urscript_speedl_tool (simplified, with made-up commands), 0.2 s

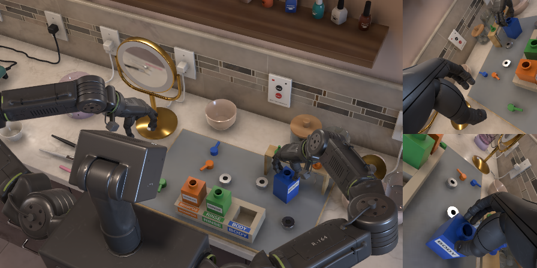R 155 1221 929, 0 100 0, -75 0 66, 37, tips 13 15 105, 20 64 106, 5 65 105, -8 34 56, -18 33 50. L -218 1062 961, 0 100 0, -84 0 -54, 44, tips 13 -11 105, 20 -67 106, 5 -67 105, -8 -34 56, -18 -33 49. Base. Camera 2192, -5 75 66, 100 6 0

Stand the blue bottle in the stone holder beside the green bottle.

right: speedl(in_tool([0.000, 0.000, 0.000, 0.00, 0.00, 0.00]), a=5)
right: rq_move(136)
right: set_thumb([0.000, 0.000, 0.000])
right: set_index([0.000, 0.000, 0.000])
right: set_middle([0.000, 0.000, 0.000])
right: set_ring([0.000, 0.000, 0.000])
right: set_little([0.000, 0.000, 0.000])
left: speedl(in_tool([0.000, 0.000, 0.000, 0.00, 0.00, 0.00]), a=5)
left: rq_move(115)
left: set_thumb([0.000, 0.000, 0.000])
left: set_index([0.000, 0.000, 0.000])
left: set_middle([0.000, 0.000, 0.000])
left: set_ring([0.000, 0.000, 0.000])
left: set_little([0.000, 0.000, 0.000])
set_base([0.000, 0.000, 0.00])
